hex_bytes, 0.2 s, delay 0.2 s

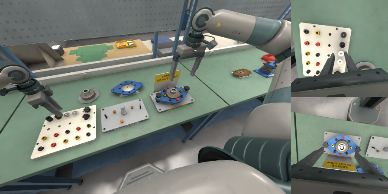R 211 332 464, 0 100 0, -95 0 -33, 128. L -488 464 308, 1 100 0, -56 1 83, 39. Base. Camera 527, 0 74 67, 100 0 0

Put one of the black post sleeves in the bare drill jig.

8008047FF80080080000081C812817800800800B11800800800
